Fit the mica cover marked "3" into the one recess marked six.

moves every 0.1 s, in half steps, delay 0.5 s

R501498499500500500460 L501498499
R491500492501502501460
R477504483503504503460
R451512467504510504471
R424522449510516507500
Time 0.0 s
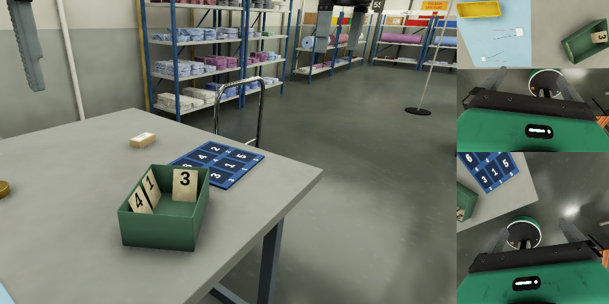C525 R558514406500600500576500565110e649472398 L445517308501600500576500565110e448474214

R407532435514520508500e417498497
R401536432516524510500e405496492
R401540432516526510500e401502488
R404544432517528511500e395508482
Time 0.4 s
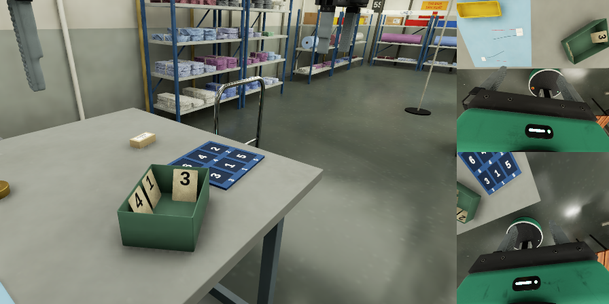C525 R554515404498600502578500563059e648472398 L445517308501600500576500565110e448474214

R406548434519528510500e391508475
R406550437520528511500e385512467
R407552438521530510500e380516457
R408556439521530507500e377518445
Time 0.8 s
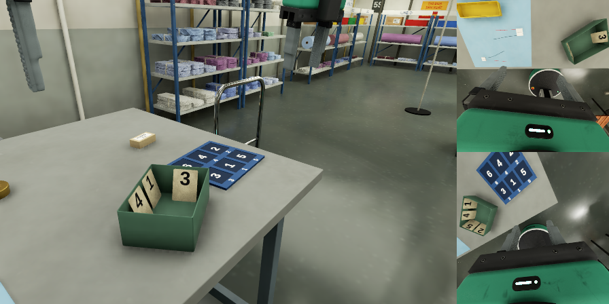C525 R531523390494599514588499548058e627472397 L445517308501600500576499565110e448474214

R410558444523530505500
R413562446523532505500
R417568453524532504500
R422572460524530504500
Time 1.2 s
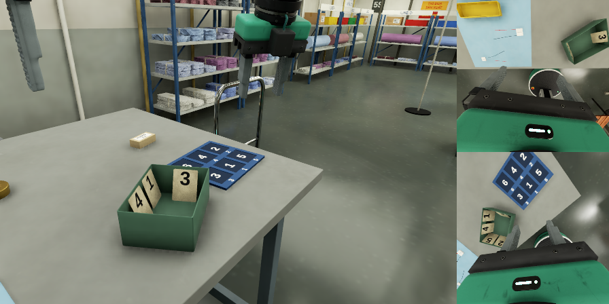C525 R511534377492595529596500528058e603473390 L445517308501600500576499565110e448474214

R434570473520526502500e409550410
R453564488516520501500
R473550502510512501500
R490534510
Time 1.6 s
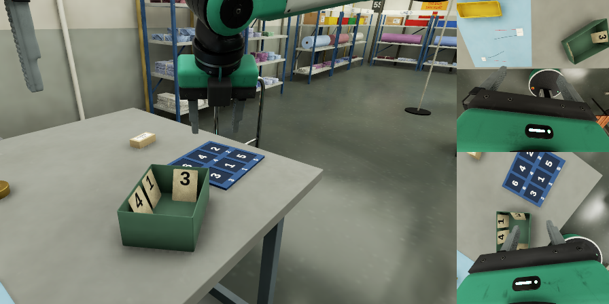C525 R491547365498589545600499505058e577480375 L444517307501600500576499565110e448474214

R502518513
R504504507500500500500
hold
hold
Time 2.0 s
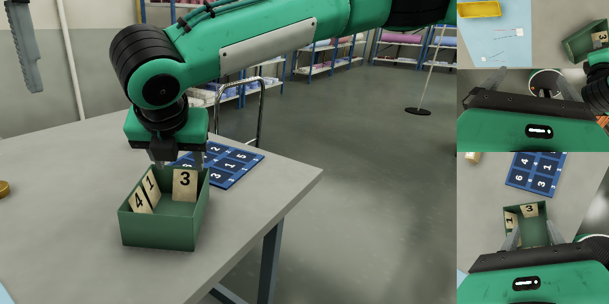C525 R480560362505584554600500491058e564488362 L444517307501600500576499565110e448475215

hold
hold
hold
R506496500
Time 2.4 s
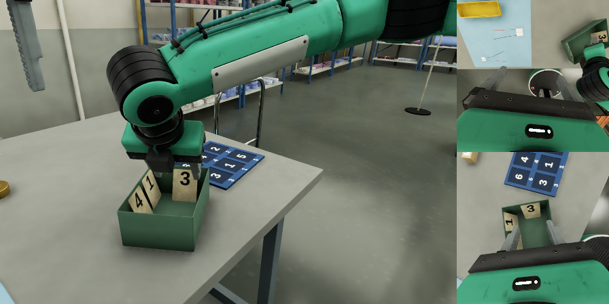C525 R480564363506583555599500490058e562492359 L445517308501600500576499565110e449474215

hold
R506498500
hold
hold
R503508511
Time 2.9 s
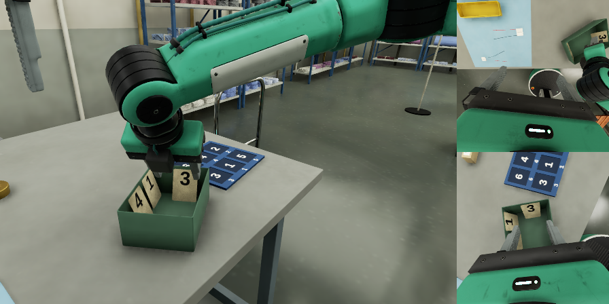C525 R480563363506583555599500490058e562492359 L444517308501600500576499565110e449474215

R500520523501500501500
R502532530
R503536528
R506538528
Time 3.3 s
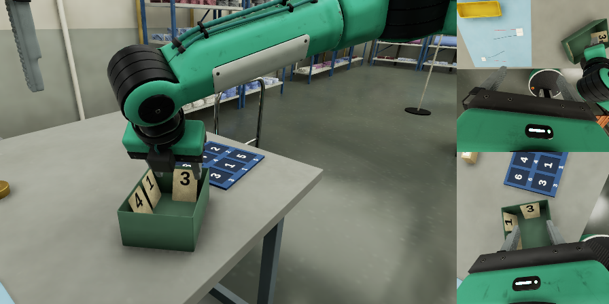C525 R480563363506583555599500490058e562491360 L445517308501600500576499565110e448474215

R506538525
R505532524
R505526518
R503516511
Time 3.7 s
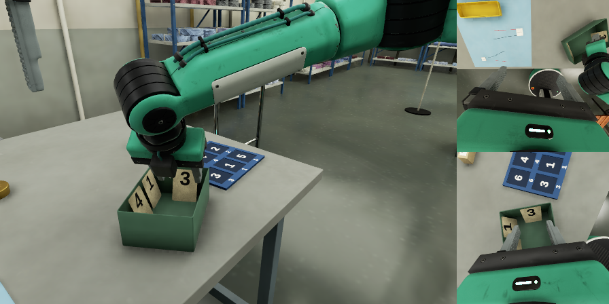C525 R480570369506583555599500489058e563496360 L444517308501600500576499565110e448474215

R503508506
hold
hold
R503498500500500500497
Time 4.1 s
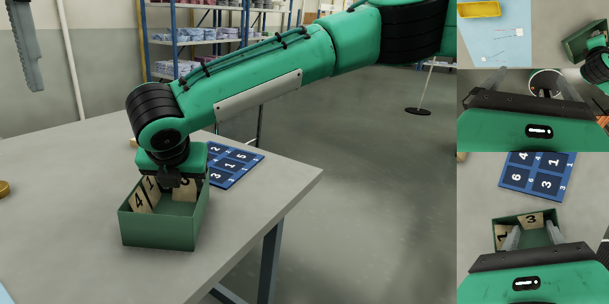C525 R481577374506583555599500490058e564501361 L444517308501600500576499565110e449474215

R503498500500500500496
hold
R503498500500500500497
hold
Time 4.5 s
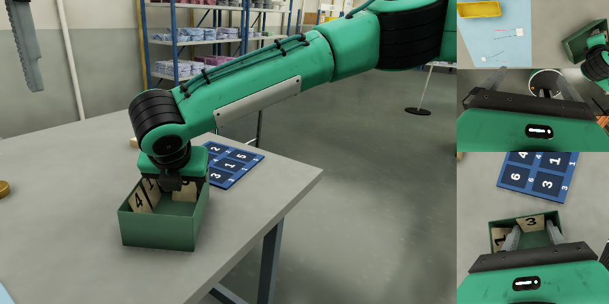C525 R481579375506583555599500490058e564501361 L444517307501600500576499565110e449474215

R504498499499500501497
hold
hold
hold
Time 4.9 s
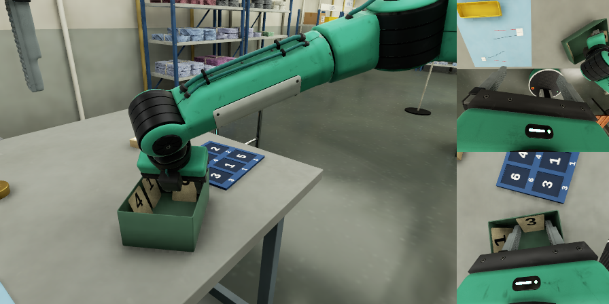C525 R481579375506583555599500490051e564502361 L444517308501600500576499565110e449474215

hold
hold
hold
R501498499
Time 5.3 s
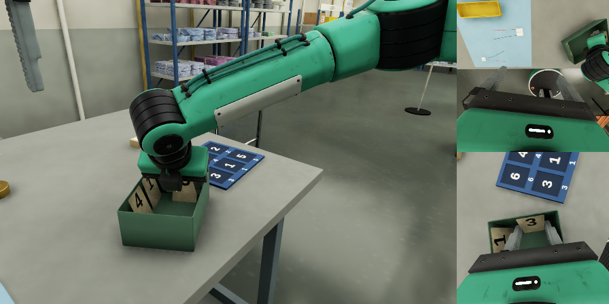C525 R481579375505583555599500490050e564502361 L444517308501600500576499565110e448474215

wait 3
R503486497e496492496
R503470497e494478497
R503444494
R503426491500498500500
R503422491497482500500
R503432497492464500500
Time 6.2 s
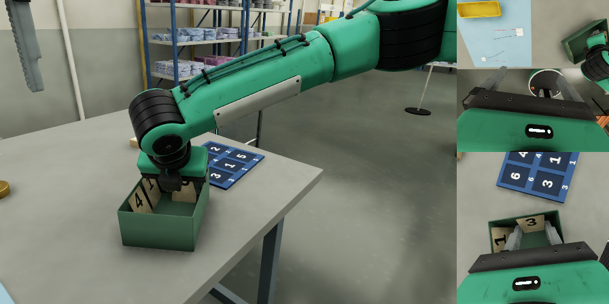C525 R480579375505583555599500490050e564502361 L444517308501600500576499565110e448474215

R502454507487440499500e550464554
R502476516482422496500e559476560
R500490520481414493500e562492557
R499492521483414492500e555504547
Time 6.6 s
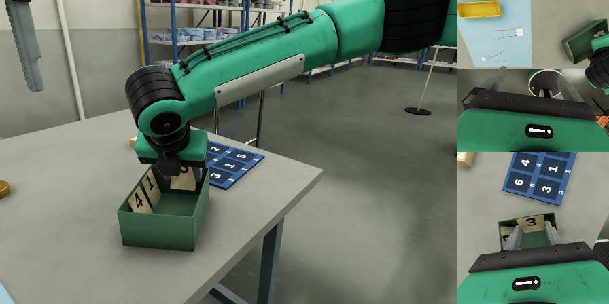C525 R480567373504583555600501492050e566492364 L444517307501600500576499565110e448474215

R499494521483414489500
R500496523486414486500
R500498525488414486500
R499500527491412483500
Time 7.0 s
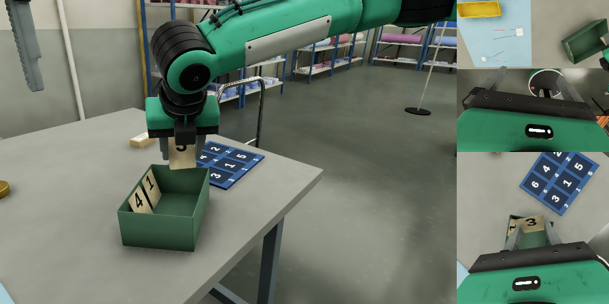C525 R480559374486588546595500530050e575486373 L445517308501600500576499565110e448474215

R498500525494412483500e484524488
R499500524497412483500e467520477
R498500525503412483500e451518464
R499502527505414483500e441518454
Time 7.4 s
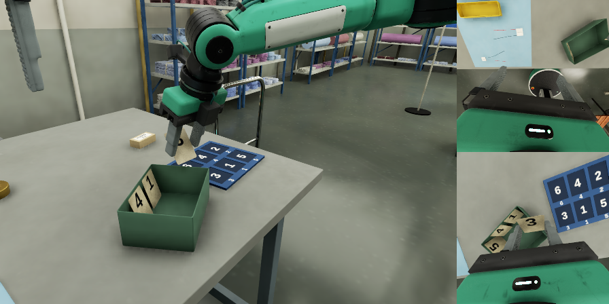C525 R480558379472594521560500580050e585488382 L445517307501600500576499565110e448474214

R500504525508414483500e434512445
R502506527510412484500e434512439
R500504528513412487500e434508430
R500506528517412488500e439512430 Le502502507
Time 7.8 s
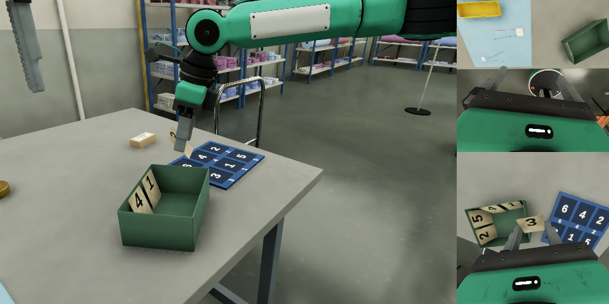C525 R479558385480598498493501600050e581494379 L444517308501600500576499565110e449475214

R500506528518412490500e449510437
R500512528518414493500e467514454
R502508530520414497500e490506487
R503512528521412498500e510506510
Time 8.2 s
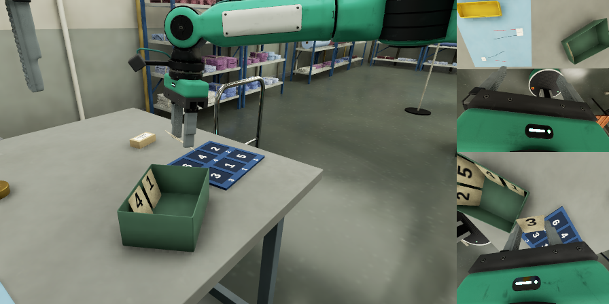C525 R478560391495600495435501576050e569496368 L444517307501600500576499565110e448474214

R502514530520412502500e524506526
R502518530520414505500e535504539
R501518531517414508500
R500522528516414510500
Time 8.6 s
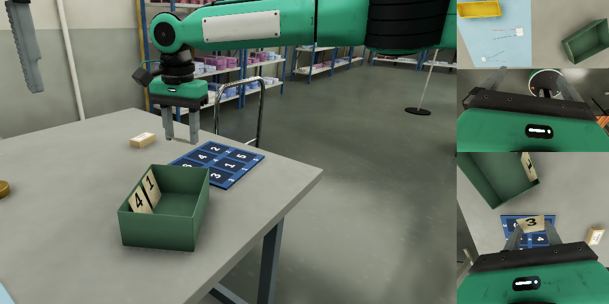C525 R477562397502600506403501523050e564497361 L444517307501600500576499565110e449475215

R502528527513420513500
R502530524510430513500
R500536520506454508500
R502538516503478506500
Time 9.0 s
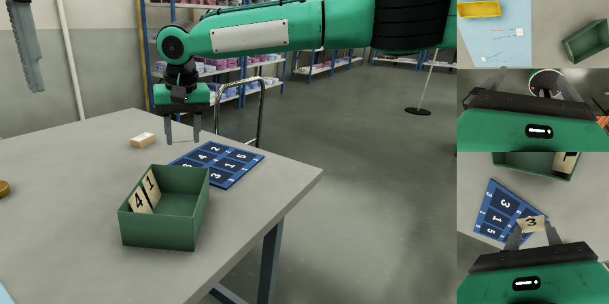C525 R477565404492598519408501460050e571496370 L444517308501600500576499565110e448475214

R502532507
R503520503e487512487
hold
hold
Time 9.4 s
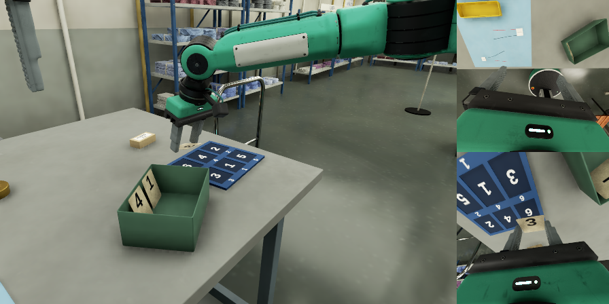C525 R476572410474595519442501418050e579502376 L445517308501600500576499565110e448475214

hold
R503498500
hold
hold
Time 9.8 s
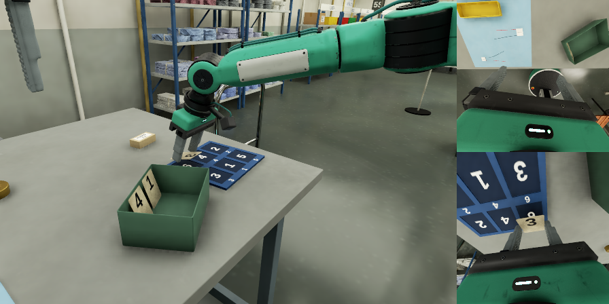C525 R476578411472594518447500415050e579505376 L444517308501600500576499565110e448475214

R504506499500498500500
R506514497499496501500
R504516496
R504512499
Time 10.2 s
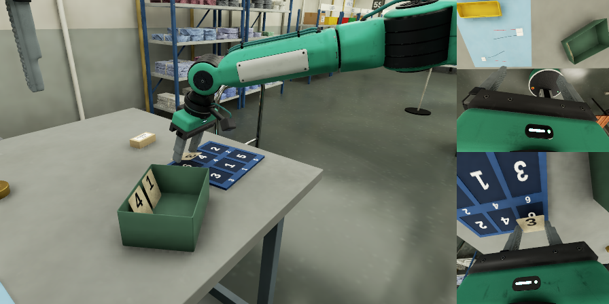C525 R476578412472594518446500416050e579505375 L445517308501600500576499565110e448475214

R504508499
R504506499
R503504500
hold
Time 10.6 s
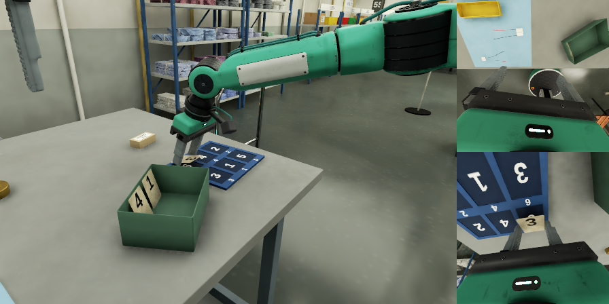C525 R476581411471594517448500415050e579506375 L444517308501600500576499565110e448475214

hold
hold
hold
R506496500500502500509
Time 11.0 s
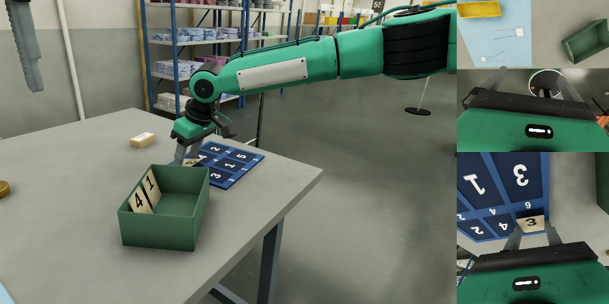C525 R476583411471594517448500415050e578507375 L444517307501600500576499565110e448474214

hold
R504496499
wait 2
R504486499
R506470497
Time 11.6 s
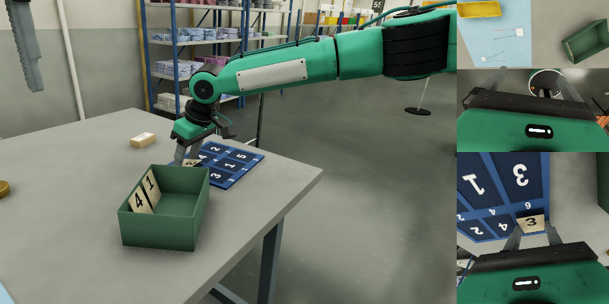C525 R476583411471594517447500415059e578507375 L444517308501600500576499565110e448475214

R508446497
R510426496
R513408496e514448520
R513408493e516444515
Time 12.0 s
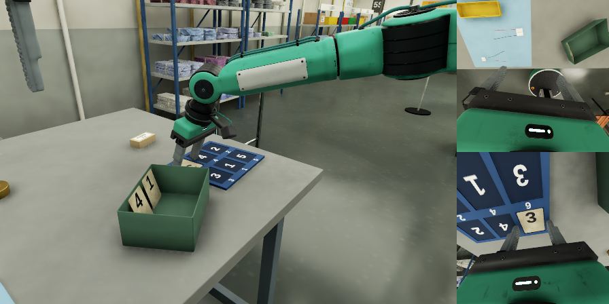C525 R476583411472594517447500415059e579507375 L445517308501600500576499565110e448475214

R511426494e509458508
R508452494e500480503
R507480498
hold
